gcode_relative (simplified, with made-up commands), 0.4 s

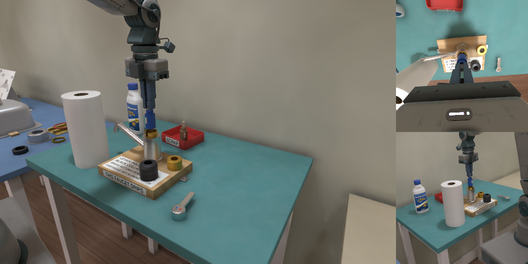R 490 31 201, 0 0 -100, 15 -99 0, 7. Camera 101 -495 385, 69 61 -38, 67 -75 1

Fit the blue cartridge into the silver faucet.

G91 G1 X-0.1 Y0.4 Z-16.6 A0.0 B0.0 C0.0 S0.2
